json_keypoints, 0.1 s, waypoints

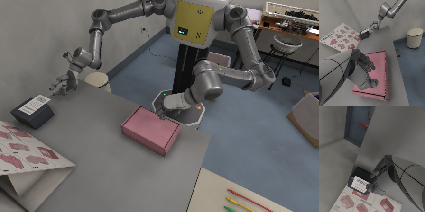R 819 -463 887, 99 -14 -3, -3 0 -100, 10, tips 15 32 134, 16 69 135, 7 47 80, -11 43 71. L 704 133 944, -13 -6 -99, -43 90 0, 32, tips 15 -27 135, 25 -75 136, 6 -75 135, -11 -75 132. Base. Camera 1143 269 1484, -62 -26 -74, -45 89 6
{"right": {"points": [700.1, -447.1, 891.4, 819.4, -463.4, 902.5, 818.4, -463.3, 872.2], "thumb": [15.5, 31.5, 133.7], "index": [16.4, 69.2, 134.8], "middle": [7.0, 46.9, 79.9], "ring": [-11.0, 43.5, 71.3]}, "left": {"points": [718.7, 140.6, 1063.2, 692.2, 156.7, 944.4, 714.8, 109.6, 944.4], "thumb": [14.6, -26.5, 134.6], "index": [24.6, -74.6, 135.7], "middle": [6.3, -75.3, 135.0], "ring": [-11.0, -75.2, 131.5]}, "base": [0.0, 0.0, 0.000]}

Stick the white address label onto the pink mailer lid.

{"right": {"points": [710.3, -451.5, 888.1, 829.6, -468.4, 899.1, 828.5, -468.2, 868.4], "thumb": [15.2, 31.1, 134.0], "index": [16.3, 69.7, 135.2], "middle": [6.8, 46.8, 80.3], "ring": [-11.0, 43.5, 70.7]}, "left": {"points": [719.1, 140.8, 1063.0, 692.5, 156.3, 944.2, 715.0, 109.7, 944.3], "thumb": [14.5, -27.4, 133.9], "index": [24.6, -74.8, 135.7], "middle": [6.3, -75.4, 135.2], "ring": [-11.0, -75.2, 131.6]}, "base": [-0.5, -0.2, 0.000]}
